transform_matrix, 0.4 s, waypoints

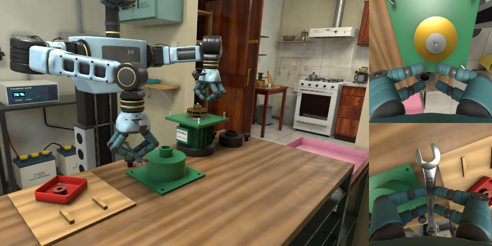R 553 -294 978, 1 0 -100, -38 -93 0, 7, tips 19 -12 108, 19 12 107, -19 12 108, -19 -11 108. L 482 138 1071, 0 0 -100, -99 15 0, 16, tips 18 16 108, 19 -16 109, -19 -17 108, -19 17 109. Base. Camera 1072 -701 1253, -63 74 -25, 76 65 3
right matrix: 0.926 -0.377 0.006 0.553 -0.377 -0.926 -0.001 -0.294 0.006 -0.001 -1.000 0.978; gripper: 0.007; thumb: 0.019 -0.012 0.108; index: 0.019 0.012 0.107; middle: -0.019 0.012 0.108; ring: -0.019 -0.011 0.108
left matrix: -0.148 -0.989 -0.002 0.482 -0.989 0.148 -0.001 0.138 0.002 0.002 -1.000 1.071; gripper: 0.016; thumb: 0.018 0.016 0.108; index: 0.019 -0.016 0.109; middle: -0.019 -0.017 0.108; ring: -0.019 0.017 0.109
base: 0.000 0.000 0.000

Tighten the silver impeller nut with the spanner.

right matrix: 0.760 0.650 0.006 0.542 0.650 -0.760 0.001 -0.159 0.005 0.003 -1.000 1.022; gripper: 0.000; thumb: 0.019 -0.001 0.100; index: 0.019 -0.004 0.094; middle: -0.019 -0.004 0.096; ring: -0.019 0.005 0.093
left matrix: 0.001 -1.000 0.003 0.521 -1.000 -0.001 -0.006 0.245 0.006 -0.003 -1.000 1.022; thumb: 0.019 0.017 0.109; index: 0.019 -0.015 0.108; middle: -0.019 -0.016 0.109; ring: -0.019 0.016 0.109
